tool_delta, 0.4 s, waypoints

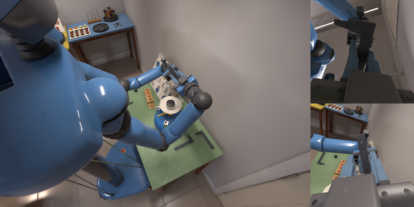R 89 511 549, -36 22 90, 77 -47 43, 32. L 99 569 599, 25 -41 -87, 77 -46 44, 19. Base. Camera 1046, -3 80 59, 100 4 0

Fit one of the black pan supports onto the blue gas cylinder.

R494500507500497501500 L491497502500496499490 B500500500
